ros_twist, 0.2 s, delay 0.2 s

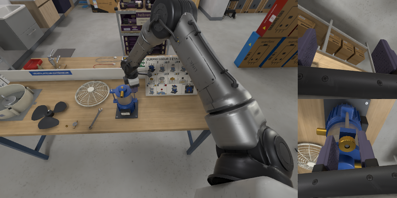R 523 -488 235, 1 1 -100, -75 66 0, 34. L 580 194 589, 1 -2 -100, -56 -83 1, 94. Base. Head -62 52. Camera 195 -66 804, 29 -54 -79, -88 -47 0

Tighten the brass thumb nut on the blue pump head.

right_twist: {linear: {x: -0.002, y: -0.004, z: -0.001}, angular: {x: 0.02, y: -0.03, z: 2.16}}
right_gripper: {position: 0.034}
left_twist: {linear: {x: 0.000, y: 0.000, z: 0.000}, angular: {x: 0.00, y: 0.00, z: 0.00}}
left_gripper: {position: 0.094}
cmd_vel: {linear: {x: 0.000, y: 0.000}, angular: {z: 0.00}}
head: {pan: 0.00, tilt: 0.00}
